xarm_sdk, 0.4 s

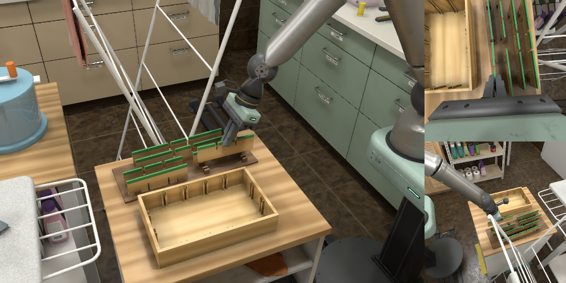R 545 -182 104, 42 0 -91, 0 -100 0, 3. Camera 916 617 787, -30 -73 -61, -93 38 0
arm.set_servo_cartesian([544.6, -182.2, 104.3, -180.0, -24.8, 0.2])
arm.set_gripper_position(27)

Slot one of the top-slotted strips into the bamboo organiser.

arm.set_servo_cartesian([552.4, -153.6, 128.1, -180.0, -24.4, -16.1])
arm.set_gripper_position(3)
